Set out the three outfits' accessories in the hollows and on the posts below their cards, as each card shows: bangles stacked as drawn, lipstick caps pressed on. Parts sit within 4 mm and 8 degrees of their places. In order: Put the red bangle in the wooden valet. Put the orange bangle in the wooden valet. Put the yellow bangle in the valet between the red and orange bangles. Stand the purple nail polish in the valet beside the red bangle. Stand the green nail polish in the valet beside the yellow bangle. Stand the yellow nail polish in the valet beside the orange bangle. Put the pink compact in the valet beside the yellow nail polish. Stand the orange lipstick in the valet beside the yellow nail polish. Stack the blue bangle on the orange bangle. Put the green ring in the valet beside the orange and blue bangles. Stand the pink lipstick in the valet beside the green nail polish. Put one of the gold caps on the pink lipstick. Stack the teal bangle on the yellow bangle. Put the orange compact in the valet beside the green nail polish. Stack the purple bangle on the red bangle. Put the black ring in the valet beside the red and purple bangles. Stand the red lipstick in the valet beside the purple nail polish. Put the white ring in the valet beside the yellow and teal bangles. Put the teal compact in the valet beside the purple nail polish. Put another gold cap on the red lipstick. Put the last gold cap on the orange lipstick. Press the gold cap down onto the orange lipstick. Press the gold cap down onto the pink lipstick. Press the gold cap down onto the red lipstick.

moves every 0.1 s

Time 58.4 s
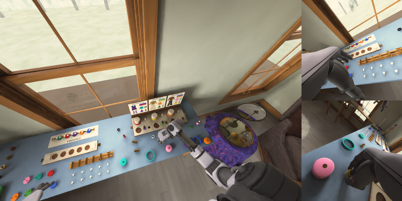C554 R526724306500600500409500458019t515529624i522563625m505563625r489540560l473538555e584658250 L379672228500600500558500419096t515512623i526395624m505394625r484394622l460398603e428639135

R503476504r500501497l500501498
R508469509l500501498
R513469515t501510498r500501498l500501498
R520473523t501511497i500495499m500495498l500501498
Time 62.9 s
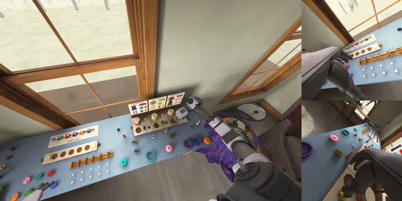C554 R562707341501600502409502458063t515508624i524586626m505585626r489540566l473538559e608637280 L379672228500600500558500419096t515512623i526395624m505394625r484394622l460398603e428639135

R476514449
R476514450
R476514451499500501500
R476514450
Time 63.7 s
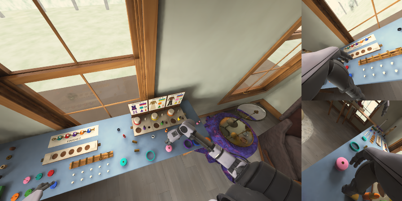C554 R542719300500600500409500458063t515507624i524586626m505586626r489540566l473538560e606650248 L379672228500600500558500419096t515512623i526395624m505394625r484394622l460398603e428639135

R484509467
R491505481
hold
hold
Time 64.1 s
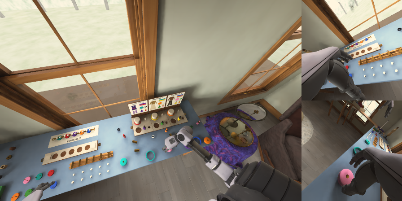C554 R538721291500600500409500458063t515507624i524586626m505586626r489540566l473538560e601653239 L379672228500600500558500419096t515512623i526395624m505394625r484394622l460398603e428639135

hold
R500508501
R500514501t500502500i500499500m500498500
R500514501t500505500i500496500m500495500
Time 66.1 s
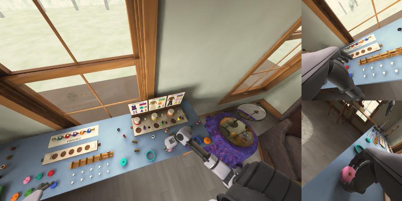C554 R538723292500600500409500459044t515515625i523574625m505573626r489540560l473538555e599654239 L379672228500600500558500419096t515512623i526395624m505394625r484394622l460398603e428639135

R505471517500506500500t501513498i500495499r500501497l500501498
R508471528500510500500
R511475539500513500500
R513481545500515500500m500493498r500501499l500501498
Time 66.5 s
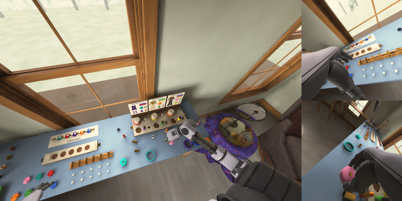C554 R542713305500600500404500473044t515515624i523574625m505573626r488541557l473539553e609648249 L379672228500600500558500419096t515512623i526395624m505394625r484394622l460398603e428639135

R514488549500516501500
R514492551500517501500
R515496551500518500500r500501499l500501499
R514498551501517500500
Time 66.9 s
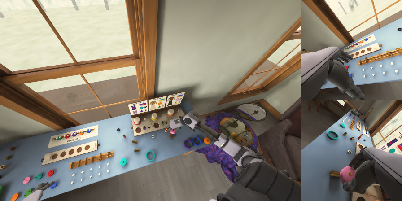C554 R548710325500600499400500498044t515515624i523574625m505573626r488542556l472540551e614641262 L379672228500600500558500419096t515512623i526395624m505394625r484394622l460398603e428639135

R514501551501517500500
R514505551501516500500
R513511545500514500500
R511516538500512499500
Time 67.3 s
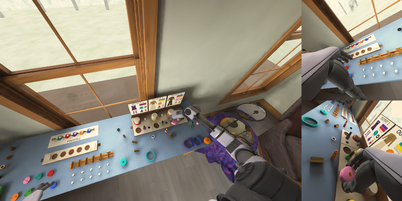C554 R554712345499600499402499519044t515515624i523574625m505573626r488543556l472540551e610640272 L379672228500600500558500419096t515512623i526395624m505394625r484394622l460398603e428639135

R507521526501508499500
R504523515501505500500
R501517505
R500506501
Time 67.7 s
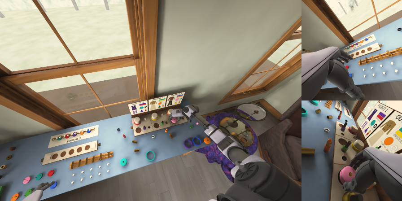C554 R555720351499600499403499526044t515515624i523574625m505573626r488543556l472540551e602644275 L379672228500600500558500419096t515512623i526395624m505394625r484394622l460398603e428639135

hold
hold
R499502500501500499500
R498505500
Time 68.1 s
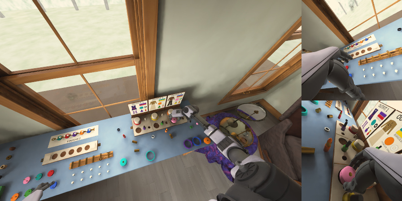C554 R555720351500600500403500525044t515515624i523574625m505573626r488543556l472540551e601644275 L379672228500600500558500419096t515512623i526395624m505394625r484394622l460398603e428639135

R498507500
R499508501
R500508501
R500507500
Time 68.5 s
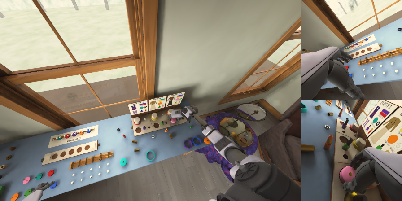C554 R555724351500600501403500525044t515515624i523574625m505573626r488543556l472540551e599645275 L379672228500600500558500419096t515512623i526395624m505394625r484394622l460398603e428639135

hold
hold
hold
R500500500t500507500i500497500m500496499
R500501500t501500500i500499500m500499500
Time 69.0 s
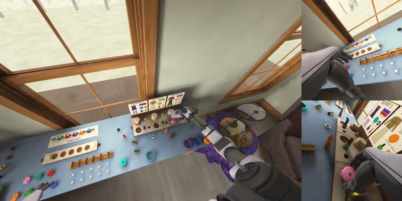C554 R555724351500600501403500525045t515514625i523574626m505574626r488543556l472540551e598646275 L379672228500600500558500419096t515512623i526395624m505394625r484394622l460398603e428639135

Rt500499500i500501500m500501500
hold
R500499500t499500500i500502500m500501500
R500496500t500499500m500502500
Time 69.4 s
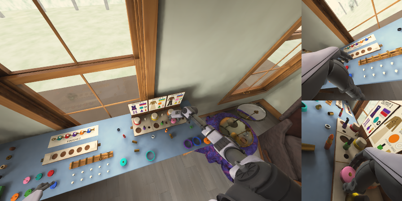C554 R555724351500600501403500525048t515513625i523576625m505575626r488543556l472540551e598646275 L379672228500600500558500419096t515512623i526395624m505394625r484394622l460398603e428639135

R500485500t500495500i500505500m500505500
R500474499500501500500t500503500i500498500m500497499r500497510l501497509
R497467495500504500500t500508500i500495500m500493499
R492467489500508500500t500512500m500494500
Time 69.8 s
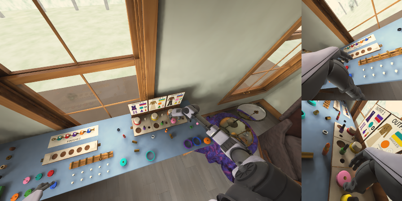C554 R554713350501600501404500529041t515516625i523574626m505572625r489540565l473537559e605643273 L379672228500600500558500419096t515512623i526395624m505394625r484394622l460398603e428639135

R484474480499510500500t500506500i500495500m500496500
R478486471499512500500t500505500
R470497463500515500500t500502499m500498499
R468504458500516501500t501507499i500496499m500497499r500501499l500500499
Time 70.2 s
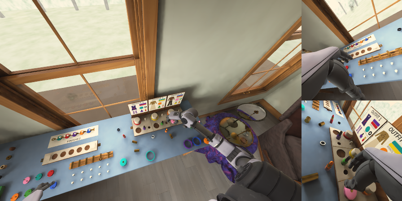C554 R544708338501600500412501547032t515523624i523570625m505569625r489540566l473537559e608645262 L379672228500600500558500419096t515512623i526395624m505394625r484394622l460398603e428639135

R470506460500514501500t500500499i500499500m500501500r500500501l500501500
R477504470500510500500t500500501i500501500r500500501
R487502484500506500500t500499501l500500501
Ri500501500
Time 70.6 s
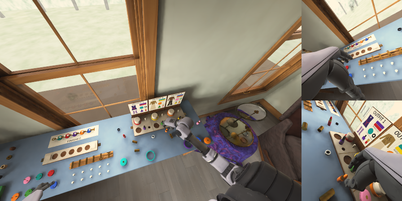C554 R536710327500600500418500558031t515524625i523570625m505570625r489540566l473538560e599653246 L379672228500600500558500419096t515512623i526395624m505394625r484394622l460398603e428639135

R500500500
hold
hold
R500501500500504500500
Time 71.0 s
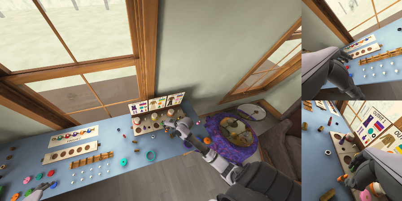C554 R536710327500600500419500558031t515524625i523570625m505570625r489540566l473538560e599654246 L379672228500600500558500419096t515512623i526395624m505394625r484394622l460398603e428639135

R500501501500509500500
R499501500500512500500
R499502500500511500500
R500511500500507500500
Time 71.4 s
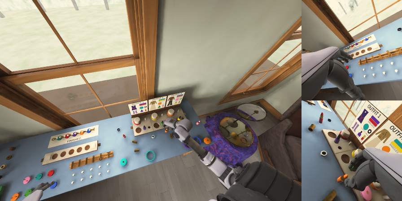C554 R536710327500600500427500569031t515524625i523570625m505570625r489540566l473538560e596655243 L379672228500600500558500419096t515512623i526395624m505394625r484394622l460398603e428639135

R500522500
R500529500
R500528500t500503500i500498500m500499500
R500521500t500506500i500495500m500495500
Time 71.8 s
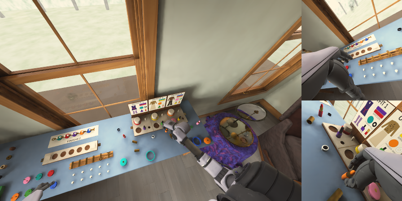C554 R536721327500600500429500570028t515526625i522569625m505570625r489540566l473538560e591657241 L379672228500600500558500419096t515512623i526395624m505394625r484394622l460398603e428639135

R500513500t500506500
R500506500t500505500i500495500m500495500
Rt500505500i500495500m500495500
Rt500505500i500495500m500495500
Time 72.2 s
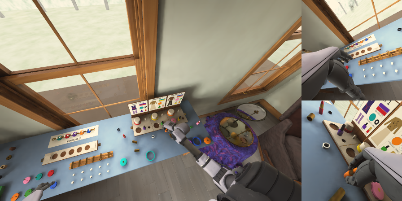C554 R536724327500600500429500570016t515532625i522563626m505563625r489540566l473538560e590657241 L379672228500600500558500419096t515512623i526395624m505394625r484394622l460398603e428639135

Rt500505500i500495500m500495500
Rt500503499i500498500m500499500
Rt500507498i500497499m500498499r500500499l500500499
Rt501512496i500495498m500496498r500500497l500500497
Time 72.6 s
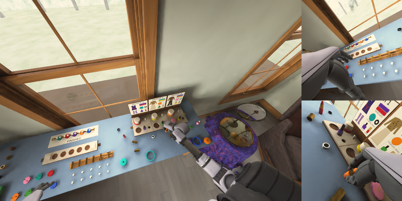C554 R536724327500600500429500570014t515533625i522562626m505562626r489540566l473538559e590657241 L379672228500600500558500419096t515512623i526395624m505394625r484394622l460398603e428639135

Rt501513496i500494498m500495498
Rr500500497l500500497
Ri499492497m500494497r500500497
Rt502512496r500500497l500500498
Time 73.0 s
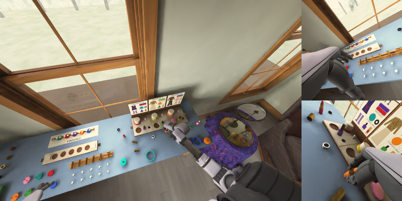C554 R536724327500600500429500570013t515534625i522562625m505562625r489540562l473538556e590657241 L379672228500600500558500419096t515512623i526395624m505394625r484394622l460398603e428639135

hold
R501498501t502513496i499494498r500501497l500500498
R506491505500503500500
R514484510500506500500r500501497l500501498
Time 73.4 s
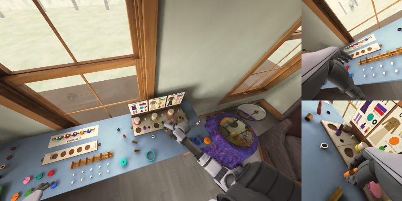C554 R536722328500600500430500571013t515534624i522561625m505561625r488541558l473538554e591657242 L379672228500600500558500419096t515512623i526395624m505394625r484394622l460398603e428639135

R524477517500510500500
R532473522500513500500
R537471526500516500500r500501499l500501498
R538472527500517500500
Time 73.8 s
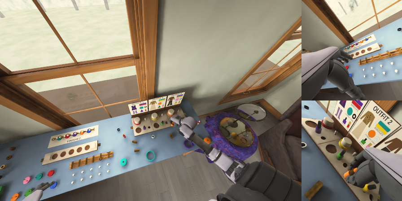C554 R551710338500600500446500584013t515534624i522561625m505561625r488542556l473539552e604651248 L379672228500600500558500419096t515512623i526395624m505394625r484394622l460398603e428639135

R538473527500517499500
R538476527500518499500
R537481527500517500500
R535487525500516500500
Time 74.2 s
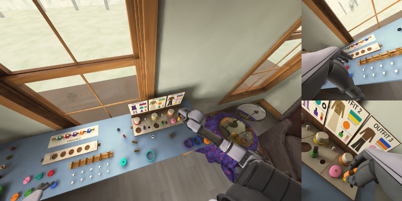C554 R566701349500600499468500595013t515534624i522561625m505561625r488542556l472539551e618639257 L379672228500600500558500419096t515512623i526395624m505394625r484394622l460398603e428639135

R533498523500514500500
R528510521500512500500
R523524517500512500500
R516533511501511500500
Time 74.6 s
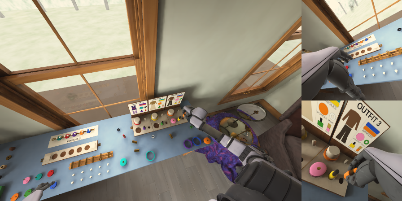C554 R578707357500600499486501599013t515534624i522561625m505561625r488542556l472539551e619637262 L379672228500600500558500419096t515512623i526395624m505394625r484394622l460398603e428639135

R508536505501507499500
R503534502500503499500
R500520501500501500500
R500508500
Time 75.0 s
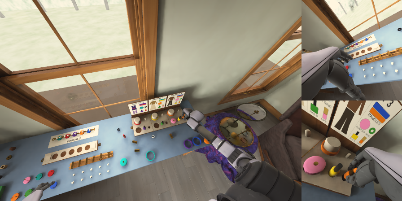C554 R579718358500600499491501600013t515534624i522561625m505561625r488542556l472539551e610645261 L379672228500600500558500419096t515512623i526395624m505394625r484394622l460398603e428639135

hold
hold
R500501498502500500500
R500504497
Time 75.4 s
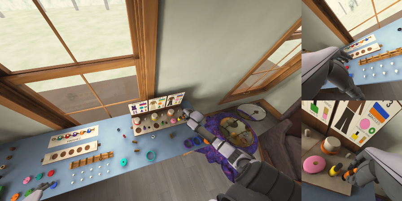C554 R579718357500600501491499600013t515534624i522561625m505561625r488542556l472539551e609645260 L379672228500600500558500419096t515512623i526395624m505394625r484394622l460398603e428639135

R500507497502500500500
R500508500501500500500
R500508500
R500507500
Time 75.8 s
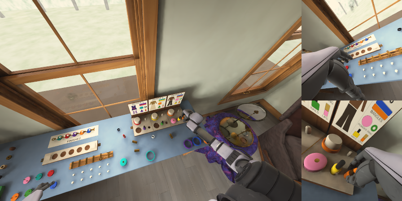C554 R579721357500600502491498600013t515534624i522561625m505561625r488542556l472539551e608647259 L379672228500600500558500419096t515512623i526395624m505394625r484394622l460398603e428639135

hold
hold
hold
Rt501507498i500497499m500497499
R500501500t500501500i500499500m500499500
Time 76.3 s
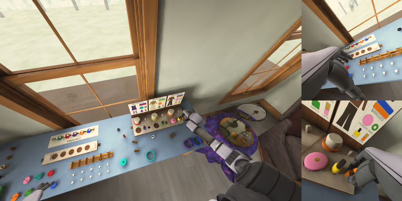C554 R579722357500600502491498600013t515533624i522562625m505561625r488542556l472539551e607647259 L379672228500600500558500419096t515512623i526395624m505394625r484394622l460398603e428639135

Rt500499500i500501500m500501500
hold
R500500500t500499500i500501500m500501500
R500499500i500501500m500501500
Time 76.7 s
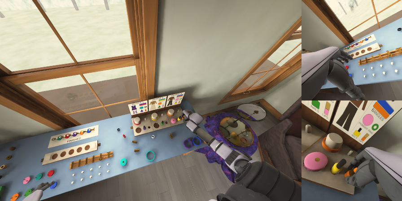C554 R579722357500600502491498600017t515531625i522563625m505563625r488542556l472539551e607647259 L379672228500600500558500419096t515512623i526395624m505394625r484394622l460398603e428639135

R500498500t500495500i500505500m500505500
R500496500t500498500i500501500m500502500r500499503l500499502
R500486500t500496500i500503500m500504500r500499505l500499504
R500475500t500494500i501506500m500506500r500499505l500499505
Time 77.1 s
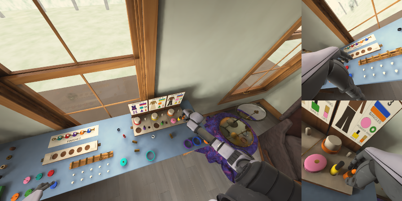C554 R579719357500600502491498600023t515528625i522566625m505566625r488541559l473538553e609646259 L379672228500600500558500419096t515512623i526395624m505394625r484394622l460398603e428639135

R501467499500502500500t500491500i501509500m500509500r500499505l500499505
R502466496500504500500t500490500i501511500m500510500r500499505l500499504
R505476488500505500500t500489500i501511500m500511500l500500503
R508489478499508500500t500489500i501511500m500511500
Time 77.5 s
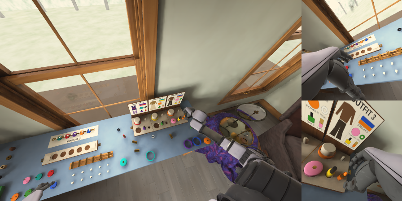C554 R581706354500600502497498600050t515515625i524580625m505580625r489540565l473538559e619638259 L379672228500600500558500419096t515512623i526395624m505394625r484394622l460398603e428639135

R512503466499512500500t500489500i501511500m500511500r500500501
R516512457499516500500t500489499i501510500m500511500
R518516453499518500500t500489500i501510500m500511500
R518517452500519500500t500492500m500507500
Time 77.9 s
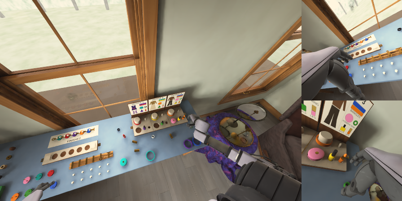C554 R587711336501600501520499598079t515501625i525594626m505595625r489540566l473538559e624635248 L379672228500600500558500419096t515512623i526395624m505394625r484394622l460398603e428639135

R518517453500520500500m500503500
R517517454499519501500
R518517453499519500500
R518516453499518500500
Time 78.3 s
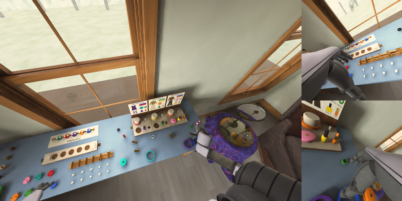C554 R594718317500600501546499589082t514498625i525596626m505596625r489540566l473538559e624636233 L379672228500600500558500419096t515512623i526395624m505394625r484394622l460398603e428639135

R515515458499515500500
R512511468499510500500
R507506483500505500500
R503502493500502500500
